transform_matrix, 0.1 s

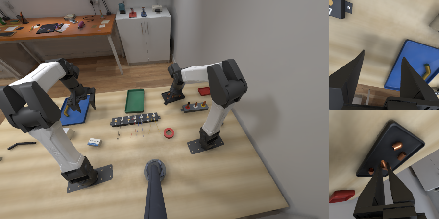R 418 -231 37, 46 -14 -88, 61 77 19, 12. L 398 297 101, -4 0 -100, 2 100 0, 75. Camera -90 -20 635, 56 -16 -81, -28 -96 0
right matrix: -0.650 0.606 0.459 0.418 0.619 0.772 -0.143 -0.231 -0.441 0.191 -0.877 0.037; gripper: 0.012
left matrix: -0.999 0.021 -0.035 0.398 0.021 1.000 0.003 0.297 0.035 0.003 -0.999 0.101; gripper: 0.075

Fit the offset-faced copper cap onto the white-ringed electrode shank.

right matrix: -0.591 0.682 0.431 0.412 0.722 0.686 -0.094 -0.235 -0.360 0.256 -0.897 0.046; gripper: 0.002
